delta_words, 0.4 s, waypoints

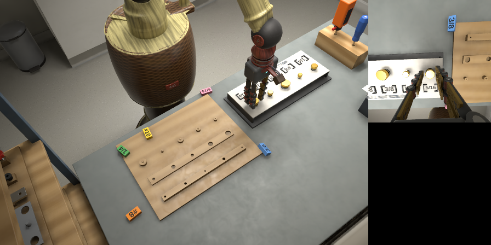R 172 810 662, 0 100 1, -84 0 -54, 35. Base. Camera 891, -8 81 58, 100 9 0

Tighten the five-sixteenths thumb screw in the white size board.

R left 1 down 3 tipaway 0 close 35 B500500500
